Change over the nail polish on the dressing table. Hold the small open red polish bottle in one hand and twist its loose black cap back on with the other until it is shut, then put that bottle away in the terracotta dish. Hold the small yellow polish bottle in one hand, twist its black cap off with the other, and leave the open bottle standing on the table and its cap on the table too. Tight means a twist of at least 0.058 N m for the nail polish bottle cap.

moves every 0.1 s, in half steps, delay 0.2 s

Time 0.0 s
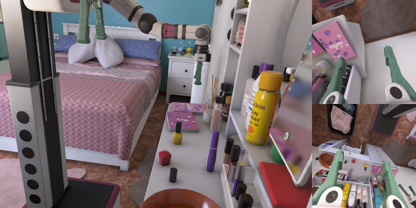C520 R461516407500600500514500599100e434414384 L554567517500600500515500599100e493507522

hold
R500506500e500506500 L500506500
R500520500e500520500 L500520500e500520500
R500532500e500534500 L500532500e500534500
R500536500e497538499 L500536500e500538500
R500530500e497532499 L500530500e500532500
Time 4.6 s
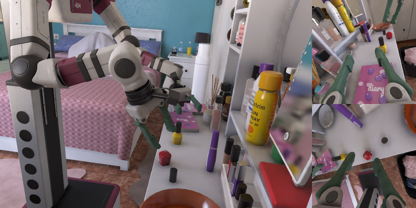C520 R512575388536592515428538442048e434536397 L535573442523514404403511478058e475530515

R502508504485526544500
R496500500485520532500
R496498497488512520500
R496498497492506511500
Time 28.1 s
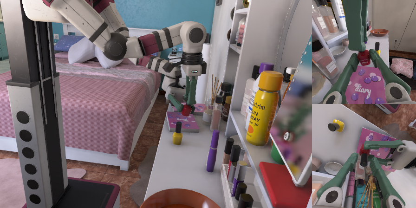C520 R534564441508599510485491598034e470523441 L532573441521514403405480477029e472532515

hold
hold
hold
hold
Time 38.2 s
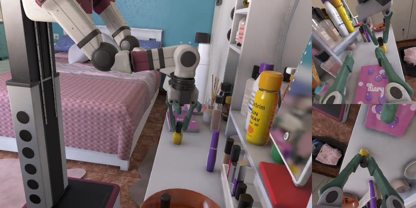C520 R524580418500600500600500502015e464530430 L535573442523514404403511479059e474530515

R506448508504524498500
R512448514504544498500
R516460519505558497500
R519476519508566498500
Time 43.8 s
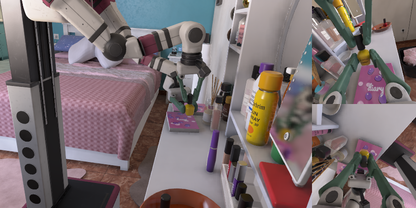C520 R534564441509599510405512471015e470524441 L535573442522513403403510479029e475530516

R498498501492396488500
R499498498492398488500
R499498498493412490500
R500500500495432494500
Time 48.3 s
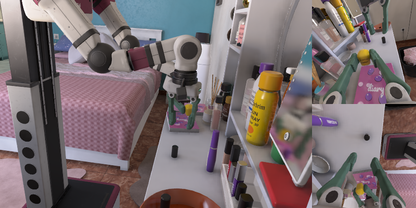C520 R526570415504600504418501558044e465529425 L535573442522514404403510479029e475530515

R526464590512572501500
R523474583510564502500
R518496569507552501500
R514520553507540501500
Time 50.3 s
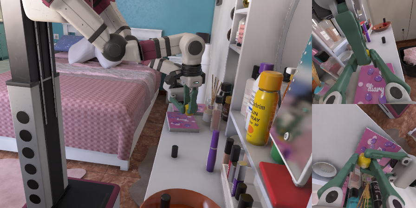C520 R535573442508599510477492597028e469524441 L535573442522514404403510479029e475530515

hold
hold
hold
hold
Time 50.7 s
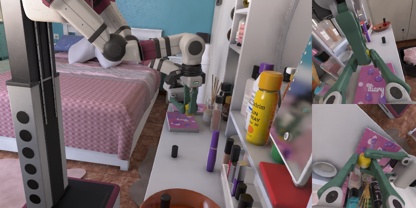C520 R535573442508599510478492597028e469524441 L535573442522514404403510479029e475530515

hold
hold
hold
hold
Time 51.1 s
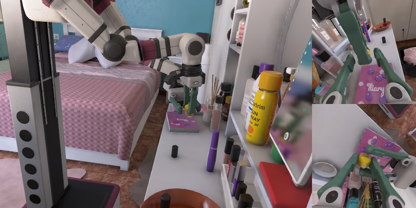C520 R535573442508599510478492597028e469524441 L535573442522514404403510479059e475530515

hold
R500498491
R499496471
R492496450498502501500
R487498432496510502500
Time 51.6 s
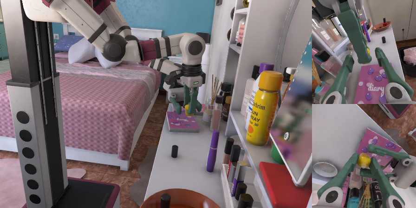C520 R535573440508599510477492597028e469524440 L535573442522514404403510479059e475530515

R478504428496522505500
R464512435492534511500
R461520446490538512500
R463530459490536512500
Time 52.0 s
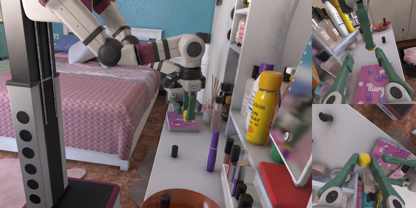C520 R530574425506600506493495600028e467528432 L535573442522514404403510479059e475530515

R475536473493526508500
R486540487497514504500
R495540496
R499534498
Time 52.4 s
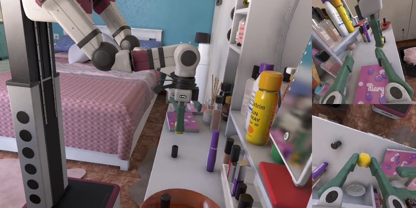C520 R524582418500600500513500599028e464530430 L535573442522514404403510479059e475530515

R500526500
R498518501
R498510501500500500520
hold
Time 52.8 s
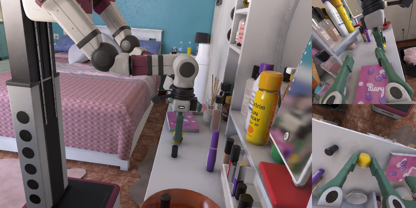C520 R524588418500600501514500599028e464530430 L535573442522514404403510479059e475530515

hold
hold
hold
hold
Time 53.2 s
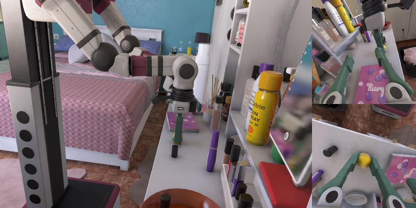C520 R524588418500600500514500599034e464530430 L535573442522514404403510479059e475530515

hold
hold
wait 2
R500484500 L492494511
R500468500 L487488523
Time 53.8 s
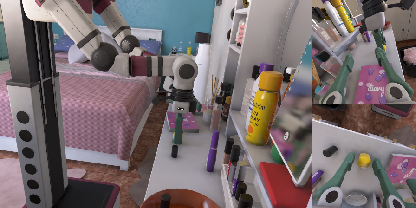C520 R524588418500600501514500599048e464530430 L535573442522514404403510479059e475530515

R496454500499500498500 L481484533
R492446497496500497500 L479482538
R479446490495500491500 L478482541
R464450483493500486500 L479484538
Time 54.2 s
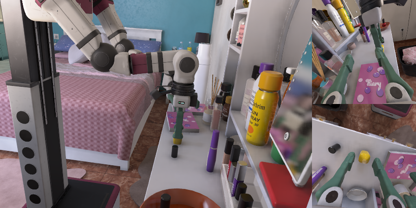C520 R523581418501600500514500599048e463531430 L532570447522514404403510479059e464537519

R458460479493500486500 L481486533
R458468479493500486500 L483486529
R464474483494500488500 L487488523
R473480487494500489500 L490492519
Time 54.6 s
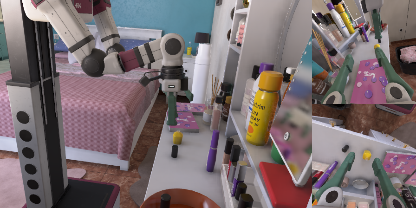C520 R516570414512599495514503599048e453537432 L528567455522514404403510479059e456541522

R481486490496500493500 L492494515
R486490491495500496500 L495494512
R493496495 L497496506
hold
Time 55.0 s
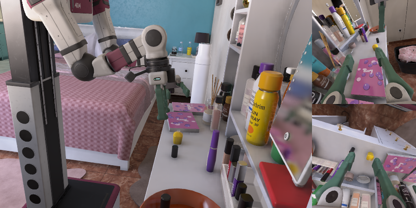C520 R510566412519598491514506599048e448540433 L526565460522514404403510479059e453542524

R500500500
hold
hold
hold
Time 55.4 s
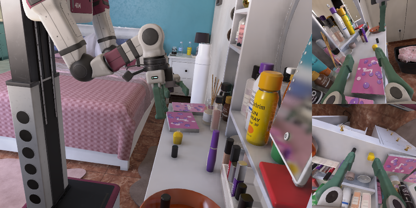C520 R509566411520598490515507599048e447540433 L525565460522514404403510479059e453542525

hold
hold
hold
hold
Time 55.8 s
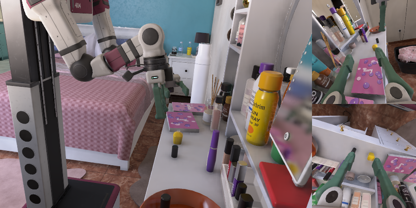C520 R509566411520598490515507599048e447540433 L525565460522514404403510479059e453542525

hold
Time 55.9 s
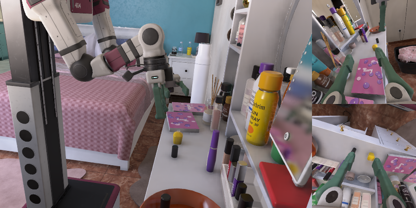C520 R509566411520598490515507599048e447540433 L525565460522514404403510479059e453542525

L500500500
done
